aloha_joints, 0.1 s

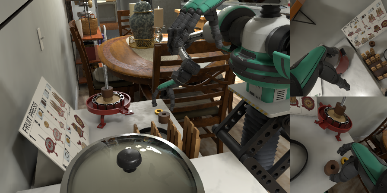R joints 62 61 -89 141 25 -101 130, 354 -186 77, 14 13 -98, 67 -74 0, 72, tips 15 3 125, 23 90 126, 7 90 125, -10 40 66, -22 39 60. L joints 124 69 -77 117 91 -98 47, 407 252 455, 0 0 -100, -100 0 0, 96, tips 15 12 123, 21 -106 124, 4 -106 125, -13 -107 122, -28 -104 102. Torso joints 314. Base. Camera 649 781 591, -20 -89 -42, -97 23 -3
[2.169, 1.210, -1.339, 2.035, 1.596, -1.706, 0.821, 1.00, 0.015, 0.012, 0.123, 0.021, -0.106, 0.124, 0.004, -0.106, 0.125, -0.013, -0.107, 0.122, -0.028, -0.104, 0.102, 1.081, 1.066, -1.557, 2.461, 0.430, -1.763, 2.275, 0.75, 0.015, 0.003, 0.125, 0.023, 0.090, 0.126, 0.007, 0.090, 0.125, -0.010, 0.040, 0.066, -0.022, 0.039, 0.060, 0.314, 0.000, 0.000, 0.000]

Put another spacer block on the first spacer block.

[2.167, 1.210, -1.339, 2.036, 1.596, -1.705, 0.823, 1.00, 0.015, 0.012, 0.123, 0.021, -0.106, 0.124, 0.004, -0.106, 0.125, -0.013, -0.107, 0.122, -0.028, -0.104, 0.102, 1.062, 1.028, -1.569, 2.442, 0.417, -1.795, 2.303, 0.75, 0.015, 0.003, 0.125, 0.023, 0.090, 0.126, 0.007, 0.090, 0.125, -0.010, 0.040, 0.066, -0.021, 0.039, 0.060, 0.314, 0.000, 0.000, 0.000]
